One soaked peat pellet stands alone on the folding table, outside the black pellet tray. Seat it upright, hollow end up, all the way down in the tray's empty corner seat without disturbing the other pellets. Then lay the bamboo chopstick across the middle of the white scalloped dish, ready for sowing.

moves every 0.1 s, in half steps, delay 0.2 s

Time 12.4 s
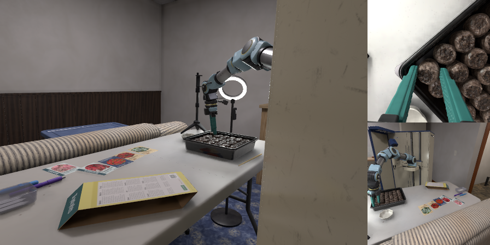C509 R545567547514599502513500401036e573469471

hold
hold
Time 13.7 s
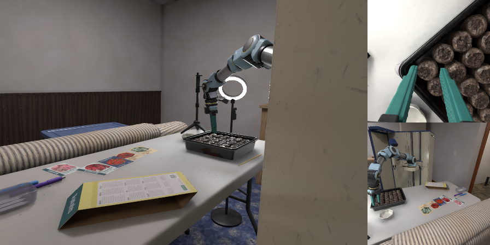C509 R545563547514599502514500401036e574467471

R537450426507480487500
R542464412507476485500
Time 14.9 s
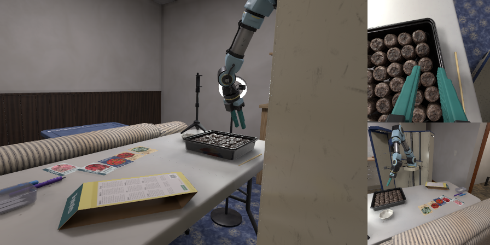C509 R569548495536587533563504422024e575417436

R527548436504484491500
R522542453503490495500
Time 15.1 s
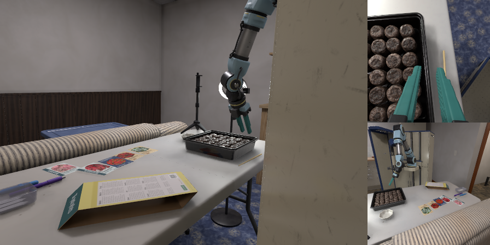C509 R574552487538584538569502428024e573416434

R514530472503494496500
R507516485
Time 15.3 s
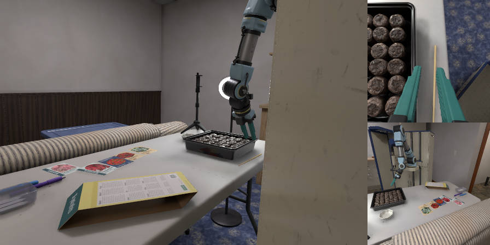C509 R576557480538583541573500431024e572417436

hold
R500500500
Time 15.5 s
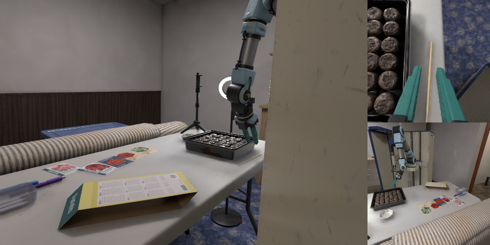C509 R578560478538582543574500433024e571420439

hold
R500502500500500500497
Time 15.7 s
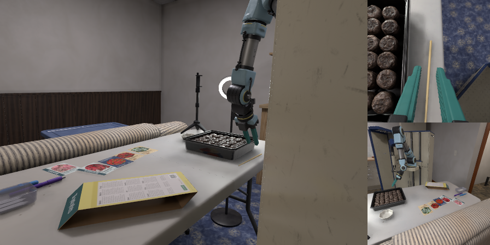C509 R578560478538582543574500433024e571420440

R504520501
R507542504500500500497e511540545
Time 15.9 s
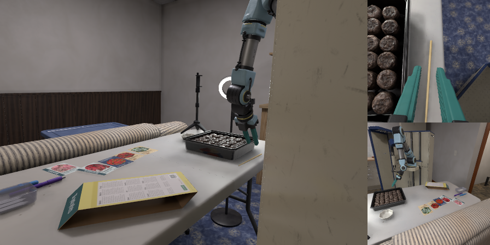C509 R578560478538582543574500433024e571420440

R509560504e549566571
R509564504500498500500e576580578
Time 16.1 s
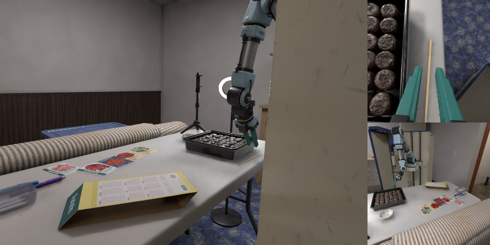C509 R578563478538582543574500433019e571422442

R507552504e566570560
R504534503e540548536
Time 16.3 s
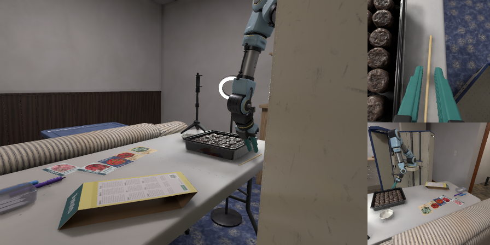C509 R579570478539582542574500433019e575429449

R500516500e519526518
hold
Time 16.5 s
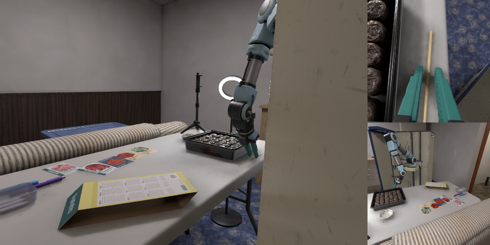C509 R579575479538582543575500433019e583437456

hold
R500502498500500500496
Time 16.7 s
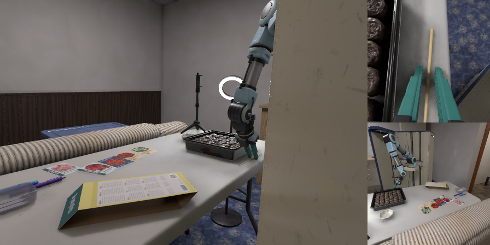C509 R579576479538582543575500433018e585440458

hold
R498502502500500502496
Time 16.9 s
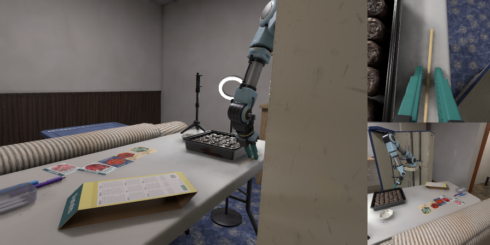C509 R580576479538582543575500433018e585440458

hold
R497502504500500500497
